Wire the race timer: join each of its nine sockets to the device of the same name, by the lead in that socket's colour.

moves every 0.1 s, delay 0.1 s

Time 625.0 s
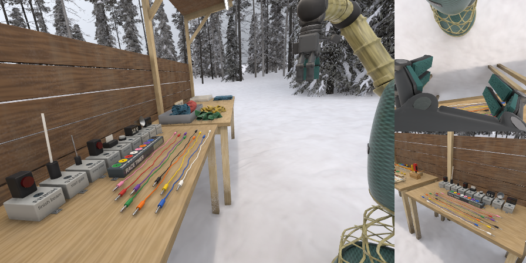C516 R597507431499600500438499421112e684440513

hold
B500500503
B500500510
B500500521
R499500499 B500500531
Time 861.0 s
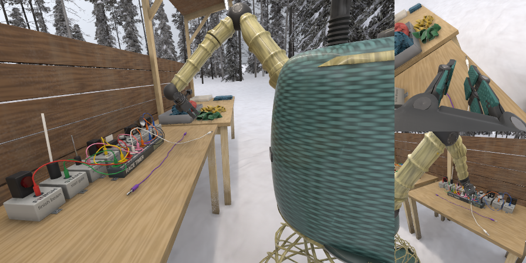C516 R492546545540560569552547429031e557431512

R532506538496492483500e514506513
R531510538495493483500e510508513
R530516536494493483500e505510514
R524526531494493483500e495515515
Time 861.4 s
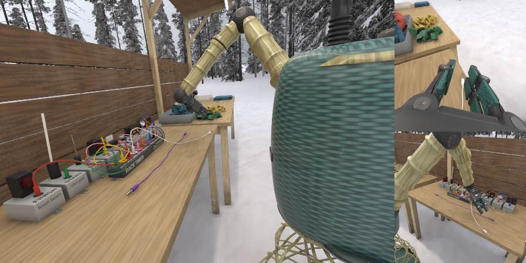C516 R505550562547554570570527433031e564434518

R518534526494493483500e485520515
R510537518495494485500e478522513
R503534510496496489500e476521510
R500529503497497494500e480518508
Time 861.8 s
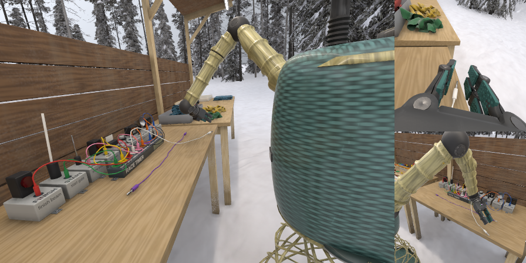C516 R512564572552548571579504439031e558442524

R500522500e487513507
R500512500500500500500e494507504
hold
hold
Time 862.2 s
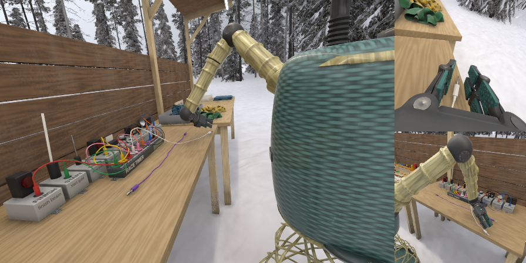C516 R512573573553547571580500440031e552448527

hold
hold
hold
R500508495500500500490
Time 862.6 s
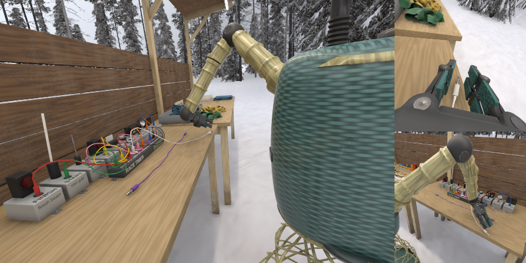C516 R512572573553547571580500440031e552448527

R501516490
R500519493e489511504
R500518497e491512506
R500515499e493510505
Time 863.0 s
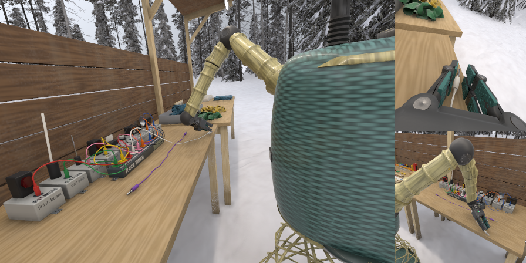C516 R512579570553547571580500440021e548451528

R500511499
hold
R501502500
hold
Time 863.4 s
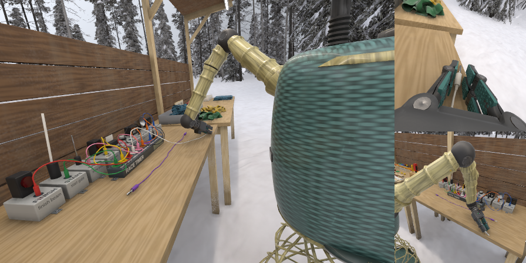C516 R512583570553547571580500440021e546454529

hold
R501502500500500500490
R501502500500500500490
R500502500499500501491
R500502500499500501493
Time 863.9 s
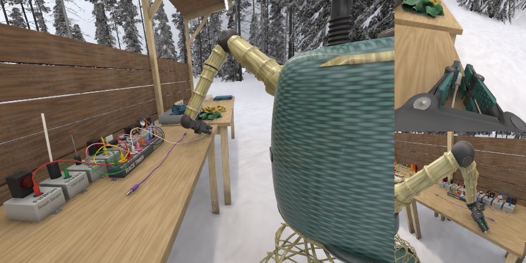C516 R512583570553546571580500440013e545454529

R500502500500500500493
R500502500500500500494
hold
hold
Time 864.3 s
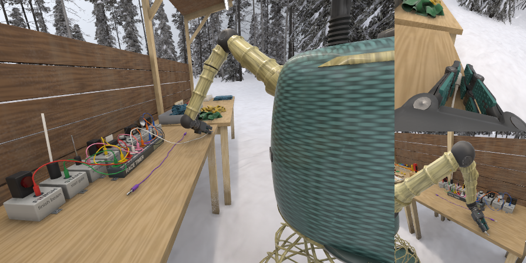C516 R512583570553547571580500440013e545454529

hold
hold
R496491499498500501500
R491478498495500501500e516487498
R489466497491500501500e527483499
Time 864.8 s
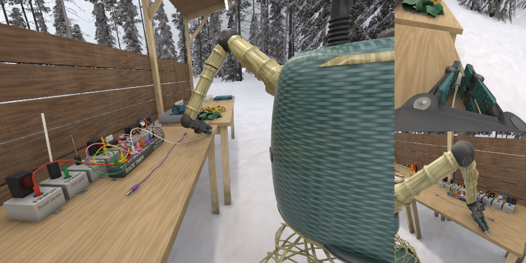C516 R511581570553548570580500440013e547453528

R488459497487501501500e535482500
R485454497484501501500e538484501
R483450498482501501500e537487502
R482448498482501501500e532491502
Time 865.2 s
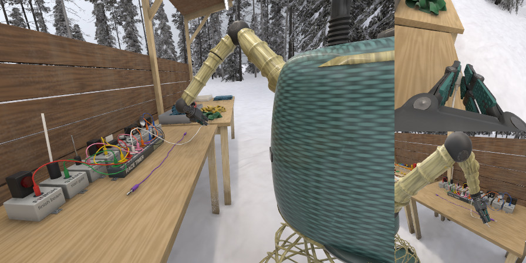C516 R505564569552561560580489441013e561445529

R480449497482501501500e524495503
R475452496481501502500e513499503
R469456494481501502500e501502502
R463464492482502503500e488507503
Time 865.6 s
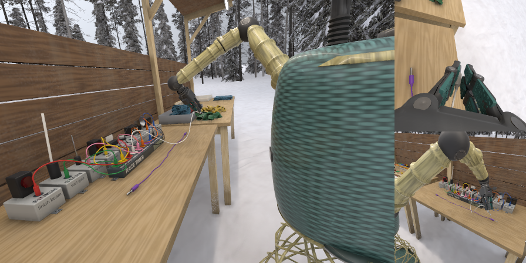C516 R496542567551577539580475445013e572442530

R457472489483502504500e478510503
R453482487483502504500e470513502
R451491486484502505500e466516502
R451497486485502506500e466518502
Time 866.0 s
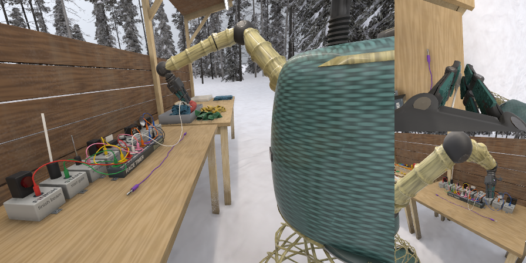C516 R478529563548587515580464452013e564446531

R451499485486503507500e466519502
R452500485487503508500
R452500484488503508500
R452501483488503509500
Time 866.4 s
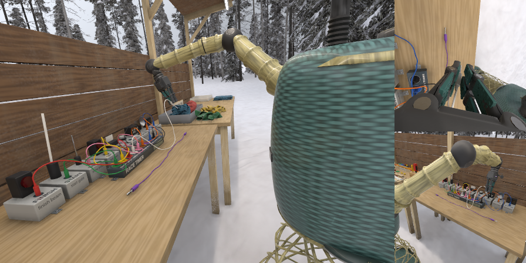C516 R457527556539592494582462457013e549454531

R453501483489502510500
R454501483491502511500
R454501482492502511500
R454502481492502512500
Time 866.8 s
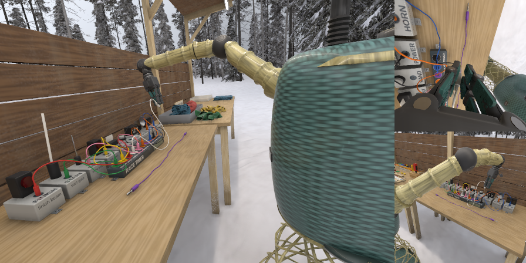C516 R437526549526594477586467461013e537461529

R454503481492502513500
R455504481493502514500e483517500
R456506481494501514500e485517500
R457514481495501514500e487517501
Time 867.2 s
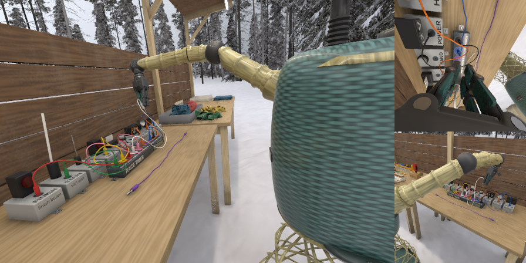C516 R417526541508593465590478463013e528468527

R460525481495501514500
R471538486496500514500
R482546492496500512500
R491545495497501508500
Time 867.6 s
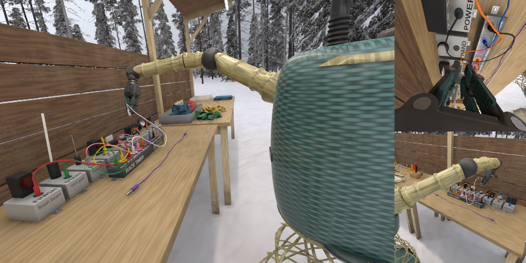C516 R401536534489590458593494464013e523475529

R496542497
R499533497
R500525498
R501513500501500500500
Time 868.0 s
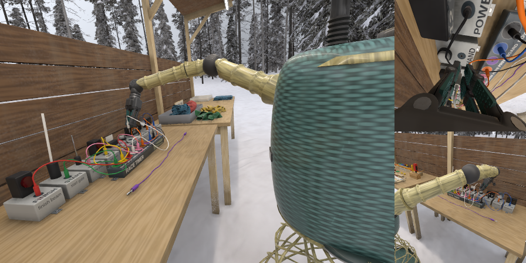C516 R398553532483588455593500464013e524482533

R501505500
hold
hold
hold
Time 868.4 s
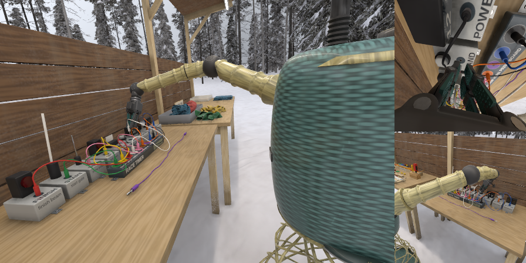C516 R398556533483588456593500464013e523484533

R499506499
R498512499
R498513499
R499510499
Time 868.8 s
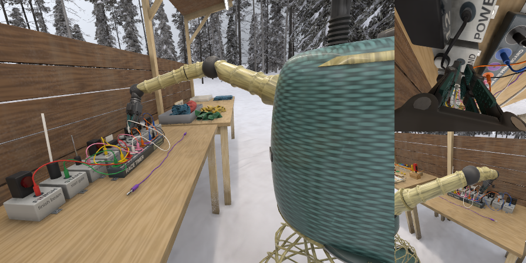C516 R398559532483588456593500464013e523485533

R500508499
R500507499
hold
hold
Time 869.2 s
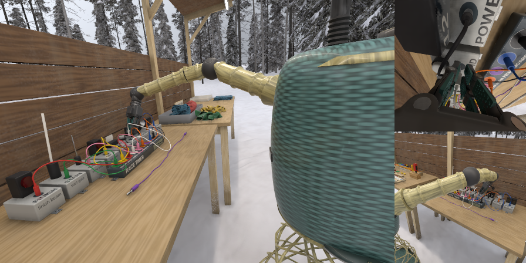C516 R397563532483588456593500464013e522487533

hold
hold
R500500499
hold
hold
R500500499
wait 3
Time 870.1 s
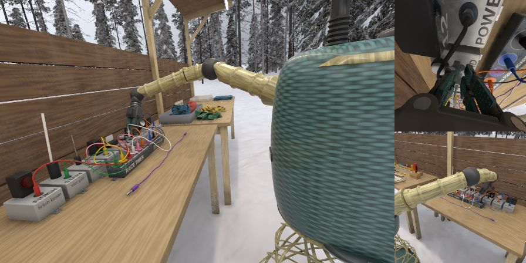C516 R397564532483588456593500464013e522487533

R500504499506500497500
R500508499512500495500
R500509498515500494500
R500510499515500494500e488487483
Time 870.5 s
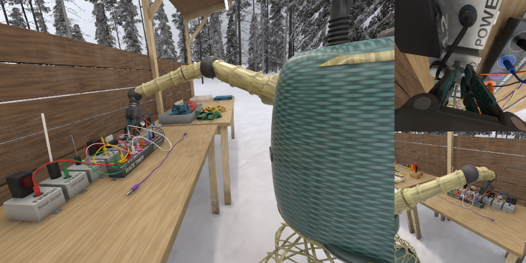C516 R397565532487593466593500464013e520484530

R500514499515500493500
R500516499514500493500
R500515499510500495500
R501517500
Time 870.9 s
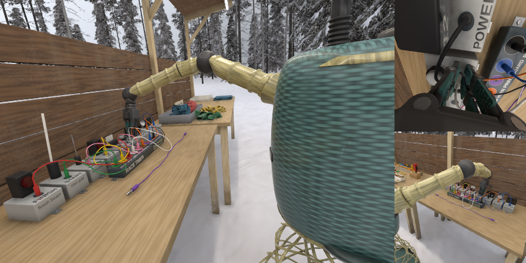C516 R397568532494599485593500464013e515478523

R501518500
hold
R501518500
hold
R501517500
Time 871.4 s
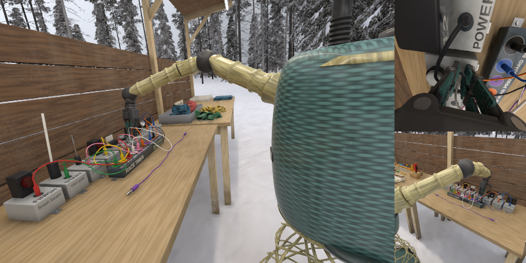C516 R397568532493599485593501464013e514478522

R500508500
R500499500
R500497500
hold
hold
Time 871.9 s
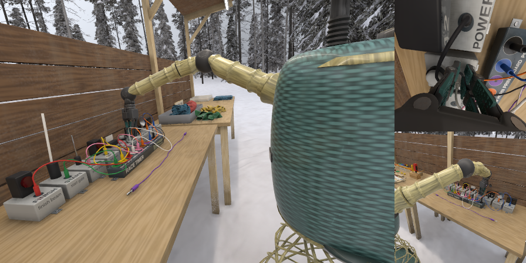C516 R397567532495599486593500464013e514477521

R501498500500500500512
hold
hold
R500499499
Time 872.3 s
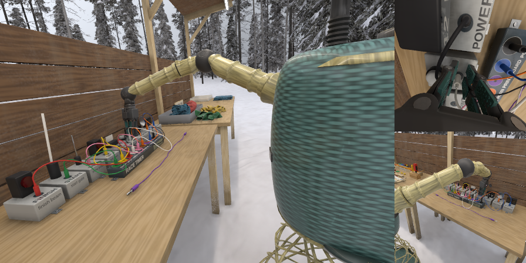C516 R397567532495599487593500464025e514476521

hold
hold
hold
R502489503501500500505
R503476508
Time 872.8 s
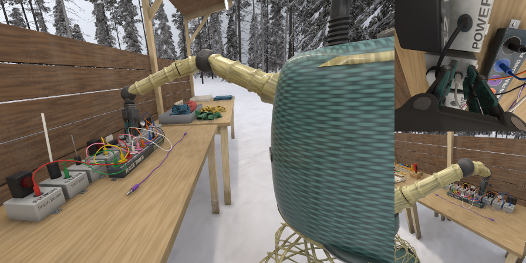C516 R397567532495599487593500464025e514476521

R506465511504499500500
R508462513508498499500
R514459516513498497500e511472490
R522459521516498496500
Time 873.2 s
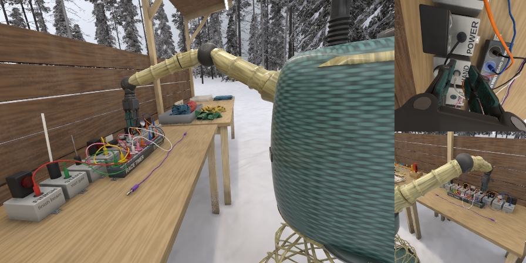C516 R400552538496600495594502466030e517469519

R533468524517498496500
R541480526517498496500
R545492525517497495500
R546501523517497495500
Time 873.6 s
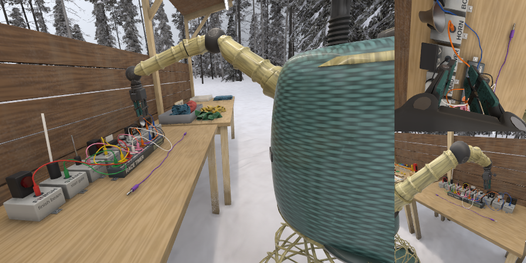C516 R415540549501598520595506470030e527454516

R546506522518498495500e524475493
R547508521517498495500
R547509521517498494500
R547509521517498494500
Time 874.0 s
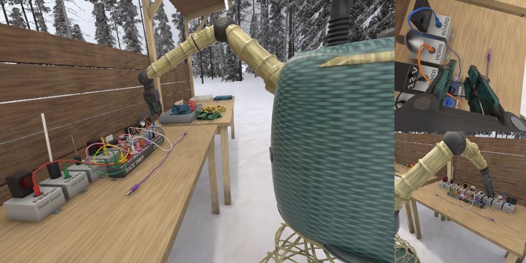C516 R435542559505589545597507475030e539443514

R546509520517498494500e509481483
R546510520517498494500e505484483
R545515520517499494500e497487481
R542521518517499494500e487493480
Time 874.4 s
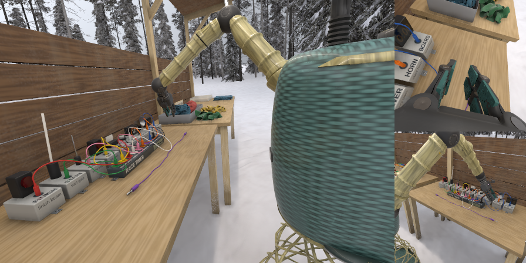C516 R455547569510574566598505480030e544434507

R535530515517499494500e473502481
R527537511516499494500e462512483
R515540506514499494500e456520486
R507538501511499495500e456524489
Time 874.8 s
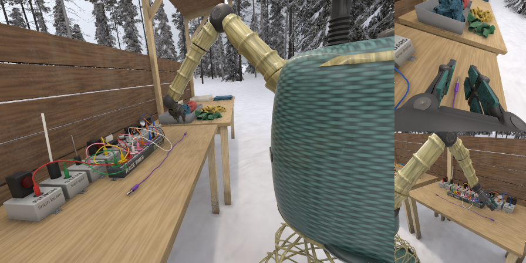C516 R469560575514555582598502482030e534434499

R502531499507500497500e467522494
R500522499503500499500e480516499
R500512499e491508501
hold
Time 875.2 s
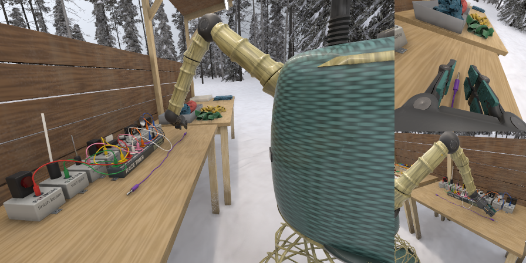C516 R470572575515547587599500483030e520444496

hold
hold
R504508504500500500491
R506517507500501500500
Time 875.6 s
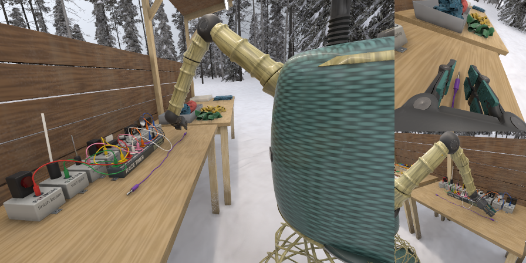C516 R470573575515547587599500483030e519444496

R504520506
R501518501e493513506
R501514498e494511505
R500510499e495507503
